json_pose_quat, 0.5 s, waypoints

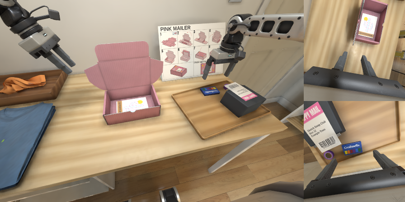R 520 -425 918, -1 1 -100, 0 100 1, 110. L 568 197 1013, 0 -37 -93, -100 0 0, 43. Base. Head -13 46. Camera 119 -18 1230, 68 -15 -72, -22 -98 0
{"right": {"position": [0.520, -0.425, 0.918], "rotation": [0.003, -0.002, -1.000, -0.004], "gripper": 0.110}, "left": {"position": [0.568, 0.197, 1.013], "rotation": [0.133, 0.695, -0.695, 0.131], "gripper": 0.043}, "base": [0.000, 0.000, 0.000], "head": [-0.219, 0.798]}

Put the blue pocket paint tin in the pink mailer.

{"right": {"position": [0.520, -0.434, 0.913], "rotation": [-0.001, -0.015, -1.000, 0.001]}, "left": {"position": [0.567, 0.197, 1.013]}}
